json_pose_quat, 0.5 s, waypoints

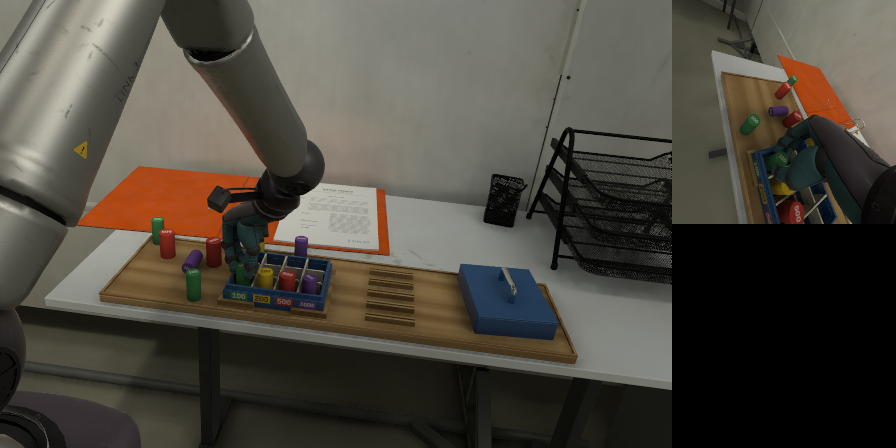R 571 -139 72, -1 -1 -100, 80 60 -1, 16, tips 15 29 125, 25 59 126, 6 61 125, -10 43 56, -22 42 51. Base. Camera -205 -222 538, 90 -7 -44, -4 -100 8
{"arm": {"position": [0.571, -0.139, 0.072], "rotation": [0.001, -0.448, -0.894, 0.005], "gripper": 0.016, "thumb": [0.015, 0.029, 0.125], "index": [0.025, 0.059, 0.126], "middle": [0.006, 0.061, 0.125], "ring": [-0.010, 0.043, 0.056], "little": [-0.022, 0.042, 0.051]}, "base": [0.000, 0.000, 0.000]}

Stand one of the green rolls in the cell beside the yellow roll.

{"arm": {"position": [0.570, -0.138, 0.067], "rotation": [0.000, -0.448, -0.894, 0.005], "gripper": 0.015, "thumb": [0.016, 0.028, 0.125], "index": [0.025, 0.060, 0.127], "middle": [0.006, 0.062, 0.126], "ring": [-0.010, 0.043, 0.055], "little": [-0.021, 0.041, 0.051]}}
